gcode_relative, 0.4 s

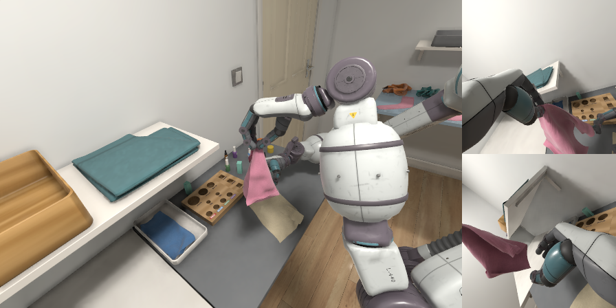R 723 4 191, -9 99 -8, 100 9 2, 44, tips 21 26 154, 30 90 155, 6 90 154. L 718 122 447, 37 0 -93, -93 2 -37, 0, tips 22 -51 151, 29 -69 153, 6 -68 152. Base. Camera 625 607 755, 28 -78 -57, -96 -28 -9

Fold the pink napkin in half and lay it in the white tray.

T1 G91 G1 X-14.4 Y19.9 Z2.5 A1.4 B-1.7 C-6.8 S43.4
T1 M100 (index) 0.0 -1.2 0.0
